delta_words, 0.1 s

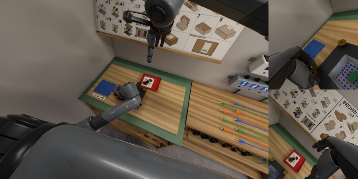R 78 258 378, 0 100 0, 27 0 96, 96, tips 17 -13 122, 29 106 123, 6 107 125, -18 107 121. L -91 602 354, 1 100 0, 77 -1 -64, 18, tips 17 -30 123, 25 -65 124, 6 -65 124, -13 -42 57. Base. Head 16 56. Camera 712, 0 83 56, 100 0 0

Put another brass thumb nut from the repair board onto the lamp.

R right 0 L left 2 down 3 close 15t502484495i499508498m500508497r500501501
